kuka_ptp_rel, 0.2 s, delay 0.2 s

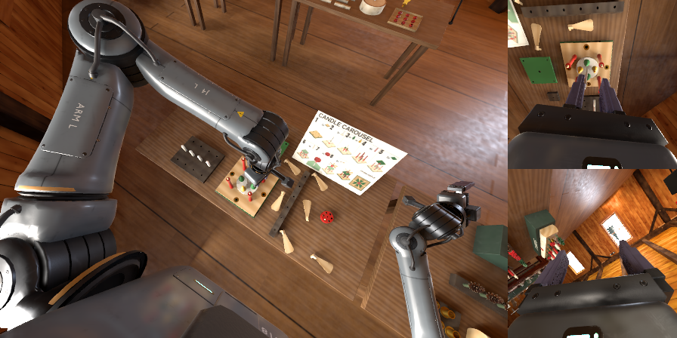R joints 18 42 -30 100 51 -60 54, 619 -486 397, 73 -61 -31, 68 56 48, 94. L joints 106 26 -112 121 -71 4 -103, 378 102 346, 1 1 -100, -96 28 0, 30. Torso joints 570. Base. Head 30 69. Camera 208 28 917, 31 18 -93, 50 -87 0

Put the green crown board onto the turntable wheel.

R: PTP_REL {A1 0.03, A2 -0.03, A3 -0.07, A4 0.00, A5 0.09, A6 -0.01, A7 -0.05}
SET_base({forward 0.6, left 1.0, turn_left -0.20})
